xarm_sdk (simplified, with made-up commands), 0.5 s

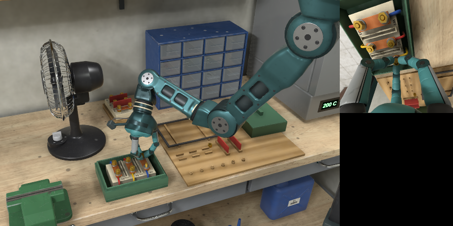R 504 88 75, 0 0 -100, 22 -98 0, 10, tips 0 -14 150, 11 7 150, -11 6 151. Base. Camera -112 836 833, 48 -70 -53, -82 -57 2
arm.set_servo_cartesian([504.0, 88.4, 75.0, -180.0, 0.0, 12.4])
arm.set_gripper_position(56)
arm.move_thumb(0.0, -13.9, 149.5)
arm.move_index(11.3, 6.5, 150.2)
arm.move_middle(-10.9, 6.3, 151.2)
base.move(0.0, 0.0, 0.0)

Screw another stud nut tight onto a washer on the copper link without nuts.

arm.set_servo_cartesian([504.1, 88.1, 75.8, -180.1, 0.2, -35.8])
arm.set_gripper_position(0)
arm.move_thumb(0.0, -7.5, 146.6)
arm.move_index(-0.2, 0.3, 144.0)
arm.move_middle(2.6, -1.0, 143.1)
base.move(0.2, 0.0, 0.0)
